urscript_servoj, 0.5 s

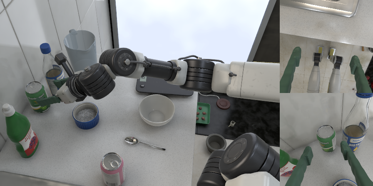R joints 108 15 -39 65 -48 -73 90, 933 -253 128, 77 -23 -59, -28 -96 0, 72. L joints 155 13 -89 120 -81 27 -160, 430 59 105, 0 0 -100, 0 -100 0, 124. Torso joints 282. Camera 530 294 821, 13 -65 -75, -98 -18 -1
servoj([1.8897, 0.2594, -0.6810, 1.1278, -0.8389, -1.2792, 1.5655]) # right
rq_move(106) # right
servoj([2.7005, 0.2183, -1.5592, 2.0975, -1.4208, 0.4707, -2.7949]) # left
rq_move(0) # left
set_torso([0.282])

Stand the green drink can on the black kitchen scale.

servoj([1.9758, 0.1823, -0.8811, 0.8945, -0.5931, -1.2700, 1.5784]) # right
